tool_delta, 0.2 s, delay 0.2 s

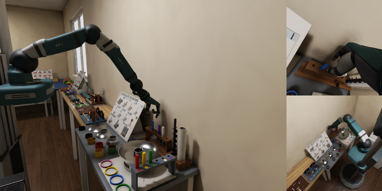R 63 368 1035, -1 100 0, 95 1 30, 17, tips 15 24 124, 16 69 125, 7 43 74. Base. Camera 564, 0 22 98, 100 0 0

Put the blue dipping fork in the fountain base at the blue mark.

R502501501499500500501t500499500i500501500m500500500 B500500500
